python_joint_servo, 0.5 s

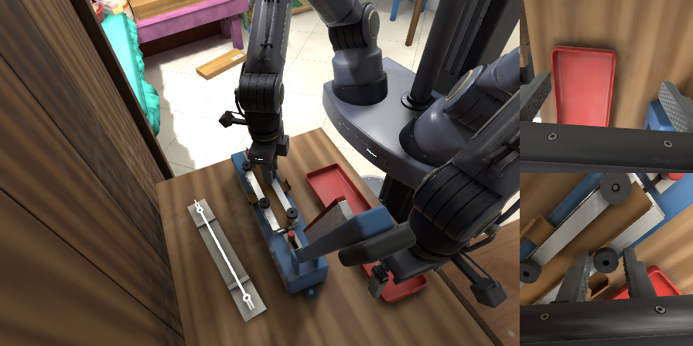R joints -25 48 8 88 -27 58 93, 461 23 106, -1 0 -100, -70 -72 0, 33. L joints 25 15 6 108 -26 53 -102, 390 366 126, 0 0 -100, 99 -13 0, 110. Torso joints 514. Base. Camera 658 457 666, -24 -60 -76, -88 47 -10
right.servo_j([-0.445, 0.836, 0.138, 1.542, -0.469, 1.016, 1.620])
right.gripper.move(0.033)
left.servo_j([0.437, 0.262, 0.106, 1.892, -0.452, 0.917, -1.774])
left.gripper.move(0.110)
torso.move(0.514)
base.move(0.000, 0.000, 0.000)

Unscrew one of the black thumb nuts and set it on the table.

right.servo_j([-0.613, 0.831, -0.110, 1.550, -0.268, 0.956, 2.568])
